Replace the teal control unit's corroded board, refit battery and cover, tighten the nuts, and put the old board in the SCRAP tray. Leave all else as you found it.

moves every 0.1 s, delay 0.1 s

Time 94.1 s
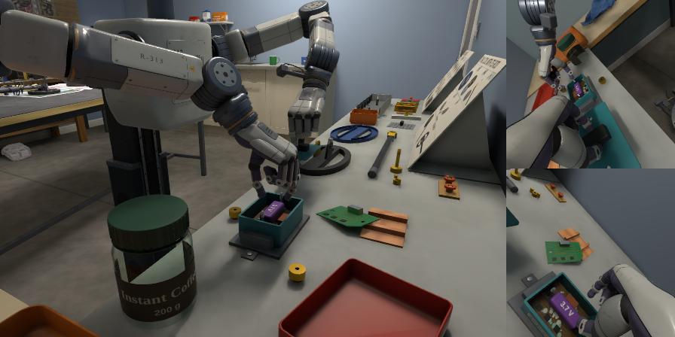C521 R510564389499600500596501472020t515522624i515571626m507543574r490540566l478539560e419494351 L530557449500600500548500588009t515470624i515437625m507455562r489457556l478459551e553480545

R498518509500513500500 L508500525e495509528
R499518503 L504499512
R499517500 L501499504
R499513499
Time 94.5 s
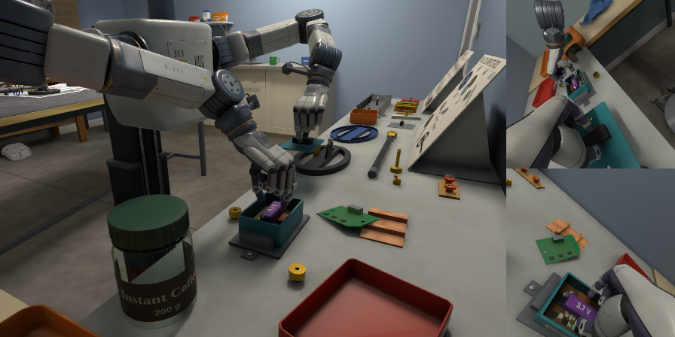C521 R510570393500600500588500453020t515522624i515571626m507543574r490540566l478539560e427497351 L534557459500600500548500588009t515470624i515437625m507455562r489457556l478459551e551484557

R500508499
R500504500
hold
hold
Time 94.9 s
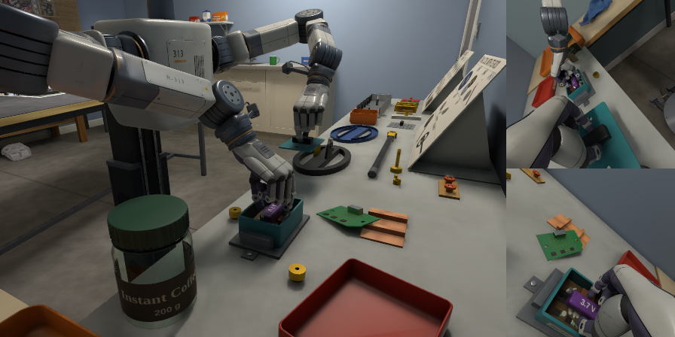C521 R509573393500600500588500453020t515522624i515571626m507543574r490540566l478539560e428499351 L534556459500600500548500588009t515470624i515437625m507455562r489457556l478459551e551484557

R500500500
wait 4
R500500499
hold
hold
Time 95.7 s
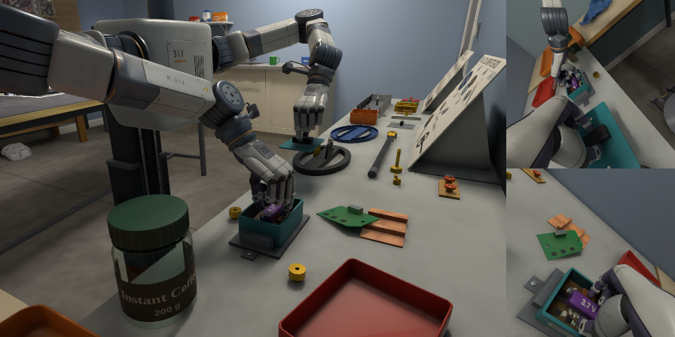C521 R509574393500600500588500453020t515522624i515571626m507543574r490540566l478539560e428499351 L534556459500600500548500588009t515470624i515437625m507455562r489457556l478459551e551484557

hold
Rt500504501i500494500
hold
Rt500505500i500493500
Rt500506500i501493500
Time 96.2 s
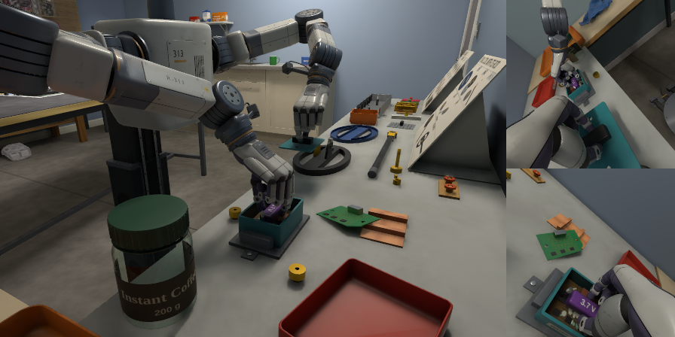C521 R509574393500600500588500453014t515526625i515566626m507543574r490540566l478539560e428499351 L534556459500600500548500588009t515470624i515437625m507455562r489457556l478459551e551484557

Rt500506500i501493500
Rt500504499i501495499
Rt500508497i501491496m500500498r500500498l501501498
Rt501512496i502487495m500500497r500500497
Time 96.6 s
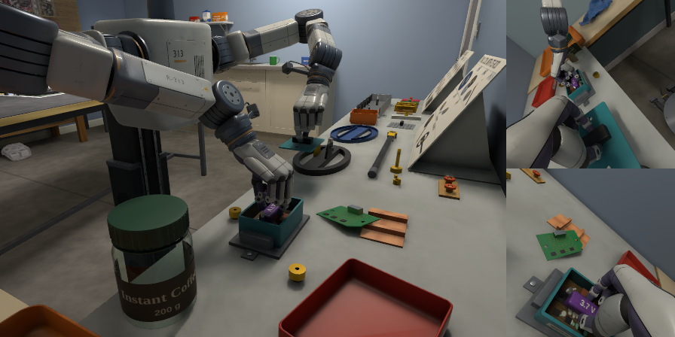C521 R509573393500600500588500453011t515527625i516564626m507544574r490540566l478539560e428499351 L534556459500600500548500588009t515470624i515437625m507455562r489457556l478459551e551484557

R500499500m500500497r500500497l501501497
R500497500i502489497m500500497r500500497
R500493500i501489497m500500497r500500497l500500498
R500488500m500500497r500500497l500500498
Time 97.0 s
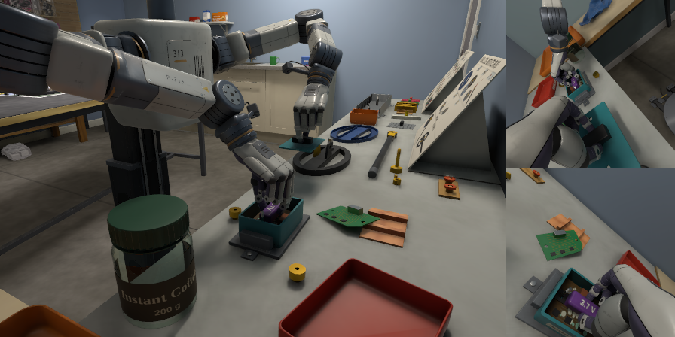C521 R510573392500600500588500453010t516528624i516563626m507544570r490540562l479540556e428499351 L534556459500600500548500588009t515470624i515437625m507455562r489457556l478459551e551484557

R500484500
R500480500m500500497r500501497l500501498
R500477500e495487501
R500476500m500500497r500501497l500501498
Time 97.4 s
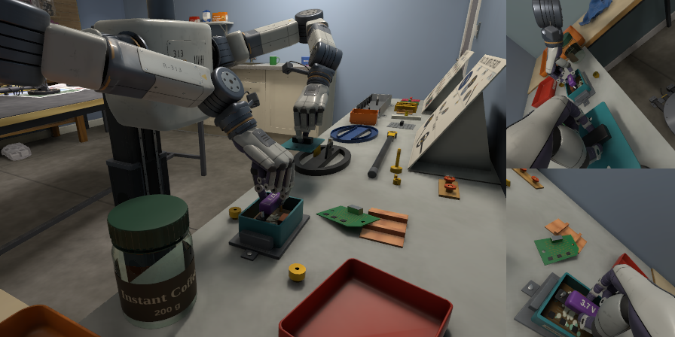C521 R510566392500600500588500453010t515528624i515563626m507544567r490541559l478541554e427497351 L534556459500600500548500588009t515470624i515437625m507455562r489457556l478459551e551484557

R503478498
R511481493m500500497r500501498l500501498
R521486486
R532496479
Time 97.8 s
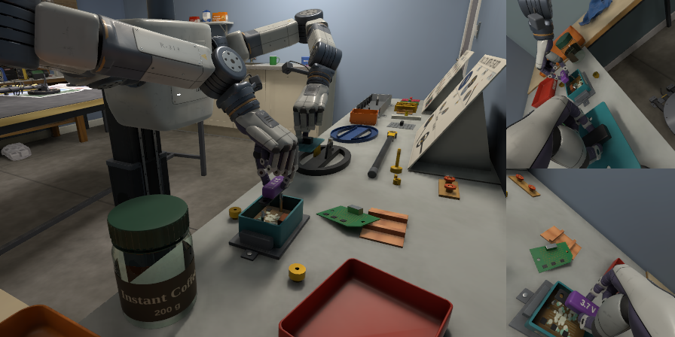C521 R512558391500600500588500453010t515528624i515563626m507544564r490542556l478542551e425492352 L534556459500600500548500588009t515470624i515437625m507455562r489457556l478459551e551484557

R538508475i502488496m499501499r500501499e520500503
R538524475e524505503
R532535479
R522543485
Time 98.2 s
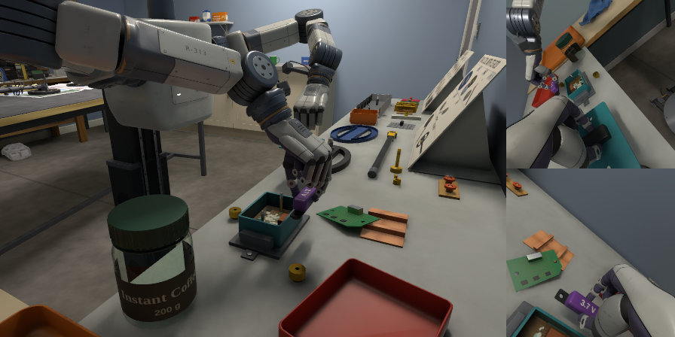C521 R526563381499600500588501453011t515528624i515563625m506545562r490543556l478542551e432492353 L534556459500600500548500588009t515470624i515437625m507455562r489457556l478459551e551484557

R514541491
R507533495
R503522498
R501512499e504503501
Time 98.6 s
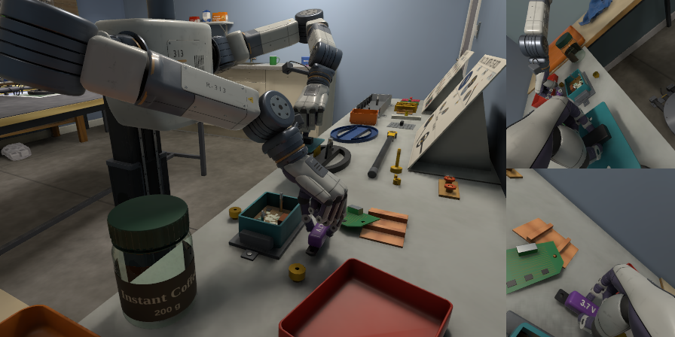C521 R531577377500600500588500453011t515528624i515563625m506545562r490543556l478542551e439499353 L534556459500600500548500588009t515470624i515437625m507455562r489457556l478459551e551484557

R500507501
hold
L500500500
hold
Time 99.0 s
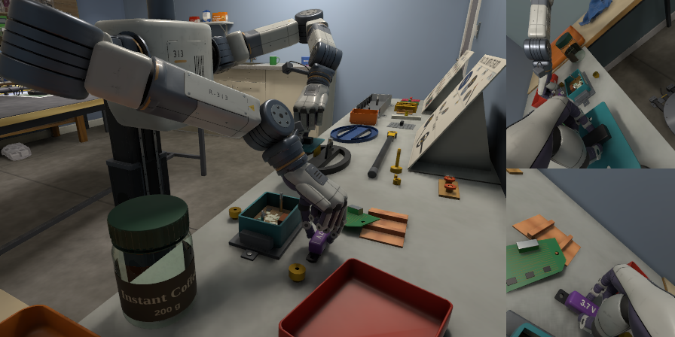C521 R531580378500600500588500453011t515528624i515563625m506545562r490543556l478542551e440500353 L534556459500600500548500588009t515470624i515437625m507455562r489457556l478459551e551484557

hold
Rt500508498i501493498
Rt500502500i500498500
Rt500498500i500501500
Rt500496500i500503500
Rt500494500i500507500m500500501r500500501l500500501
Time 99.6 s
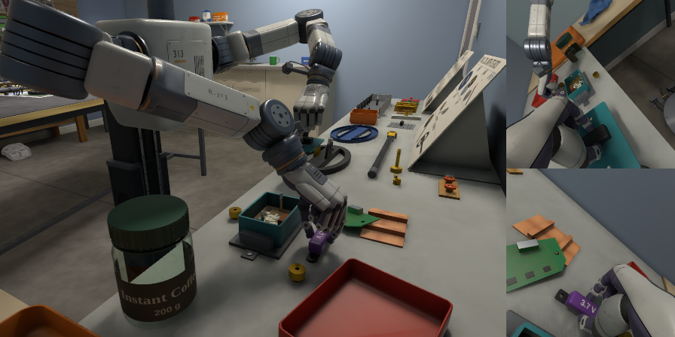C521 R531580378500600500588500453013t515527625i515564626m506545562r490543556l478542551e440500353 L534556459500600500548500588009t515470624i515437625m507455562r489457556l478459551e551484557

Rt500491500i500511500m500499505r500499504l501498503
Rt500495500i500508500m500500507r500497505l501497504
Rm500500506r500498506l500499503
Rm500500506r500499503l500500502
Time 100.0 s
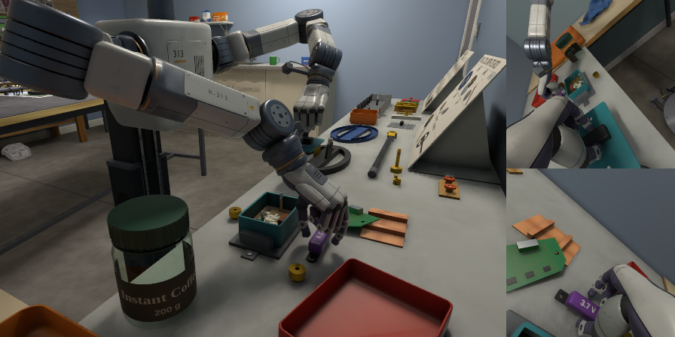C521 R531580378500600500588500453025t515519624i515574626m506544567r490541559l479540554e440500353 L534556459500600500548500588009t515470624i515437625m507455562r489457556l478459551e551484557

Rm500499505r500500502l500500502
Rr500500502
R500497500l500500502
R499493500500499500500m500500501r500500502
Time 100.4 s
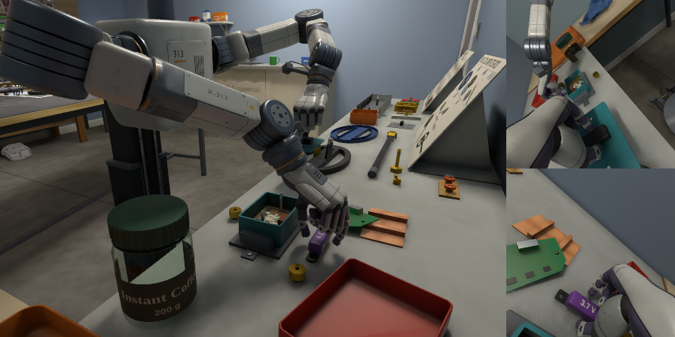C521 R531580378500600500588500453026t515518624i515575626m506543573r490540563l478540556e440500353 L534556459500600500548500588009t515470624i515437625m507455562r489457556l478459551e551484557

R499487500500496500500r500500502l500500502
R497482502500490500500
R495477504500480500500l501499502
R493476505501471500500
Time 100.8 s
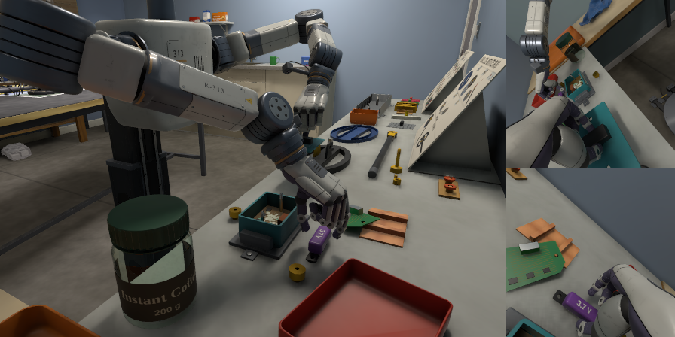C521 R530576378500600500591500458026t515518624i515575626m506543574r490540566l478540559e438498353 L534556459500600500548500588009t515470624i515437625m507455562r489457556l478459551e551484557

R491480506501465500500e478482498
R490484507500464500500e482483499
R489487507500464499500
R488490508500463500500e484509496
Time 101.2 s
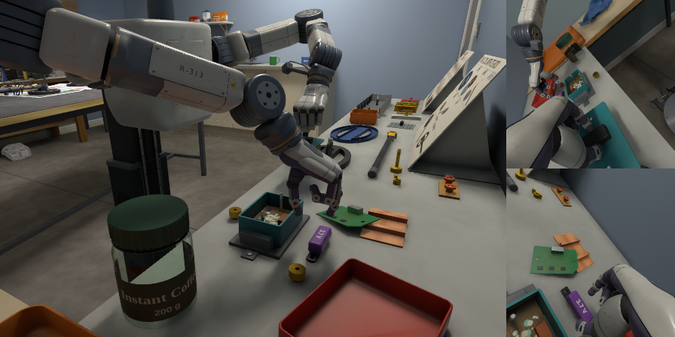C521 R527567380500600500600500499026t515518624i515575626m506543574r490540566l479539560e430492352 L534556459500600500548500588009t515470624i515437625m507455562r489457556l478459551e551484557

R487493509500462500500e487524495
R484496511500460500500e492529496
R481499513501456500500
R480502514501455500500
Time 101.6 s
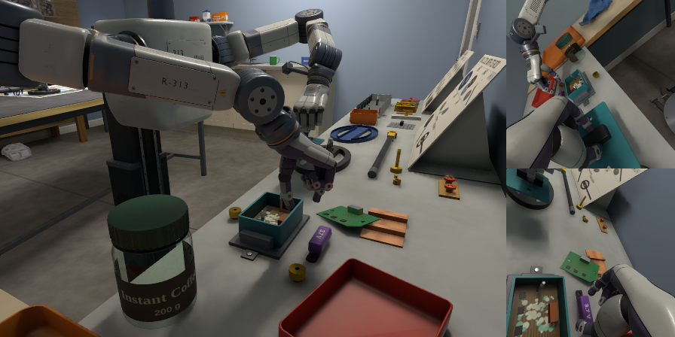C521 R522564384500600500588500547026t515518624i515575626m506543574r490540566l479539560e425499351 L534556459500600500548500588009t515470624i515437625m507455562r489457556l478459551e551484557

R483506512500462500500
R488510509500473500500
R493514505500484500500
R497517502500492500500
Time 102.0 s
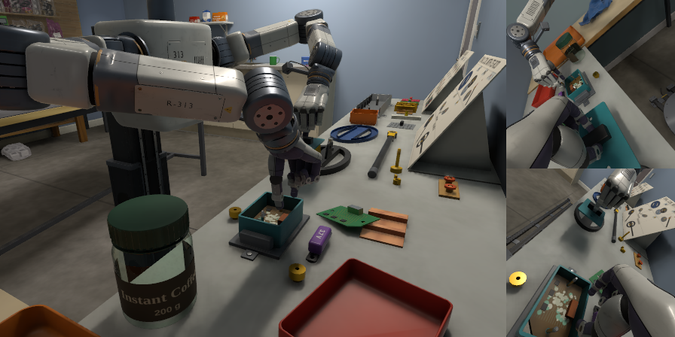C521 R516566389500600500554500584026t515518624i515575626m506543574r490540566l479539560e427504351 L534556459500600500548500588009t515470624i515437625m507455562r489457556l478459551e551484557

R499520501
R500519500
R500516500e502502500
R500512500
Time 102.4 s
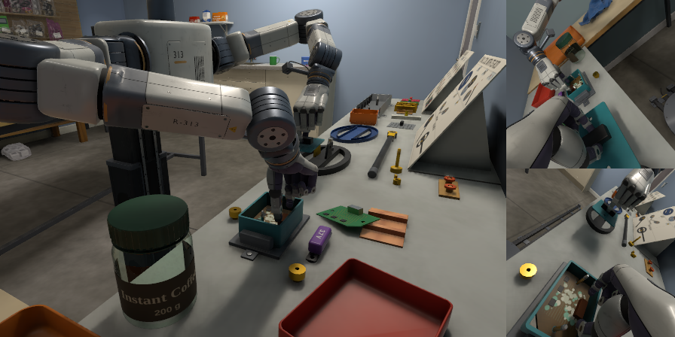C521 R515573390500600500548500588026t515518624i515575626m506543574r490540566l479539560e429508351 L534556459500600500548500588009t515470624i515437625m507455562r489457556l478459551e551484557

R500508500
R500506500
hold
hold
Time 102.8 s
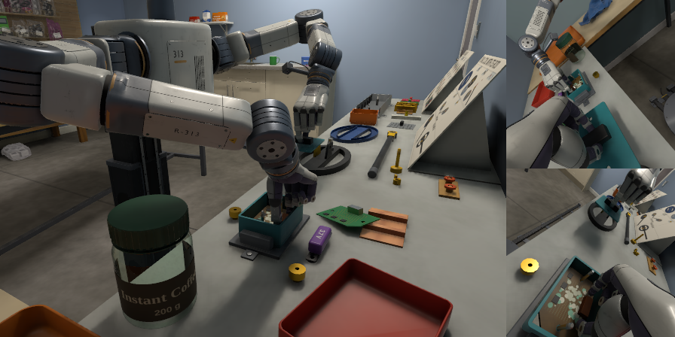C521 R515577389500600500548500588026t515518624i515575626m506543574r490540566l479539560e429508351 L534556459500600500548500588009t515470624i515437625m507455562r489457556l478459551e551484557

hold
Rt500505500i500495500
Ri500494500
Rt500505500i500494500
Rt500504500i500494500
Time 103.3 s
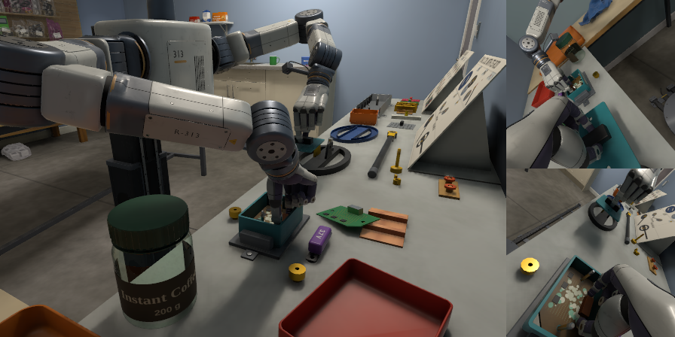C521 R515577390500600500548500588020t515522624i515572626m506543574r490540566l479539560e429508351 L534556459500600500548500588009t515470624i515437625m507455562r489457556l478459551e551484557

Rt500504500i500494500
Rt500504500i500499500
Rt500504499i500493498
Rt501516495i502481494m500500498r500501498l500501498
